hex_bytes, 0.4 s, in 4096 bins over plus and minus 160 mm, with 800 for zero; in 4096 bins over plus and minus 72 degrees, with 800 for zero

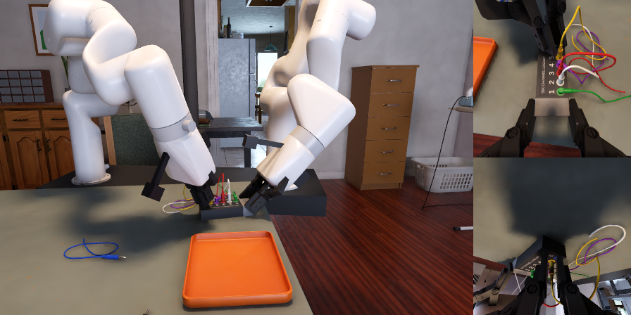R -74 220 603, 25 91 34, -79 -1 62, 12. L 33 243 629, -69 71 -15, -20 0 98, 44. Camera 1074, 0 24 97, 100 1 0

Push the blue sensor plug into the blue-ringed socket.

92F8126B28817E36B5DD78008008008008008009C6
